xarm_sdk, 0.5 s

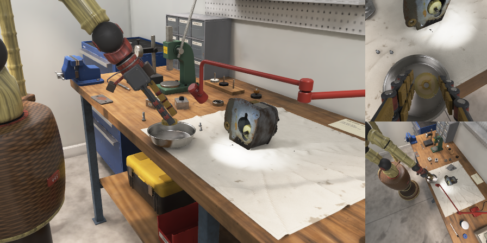R 531 125 100, 53 19 -82, 34 -94 0, 44. Camera 811 -800 464, -23 90 -37, 97 25 0
arm.set_servo_cartesian([530.5, 124.9, 100.2, 179.7, -34.5, 20.1])
arm.set_gripper_position(281)

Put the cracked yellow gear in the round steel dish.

arm.set_servo_cartesian([524.3, 144.4, 91.6, 180.4, -34.6, 20.0])
arm.set_gripper_position(232)
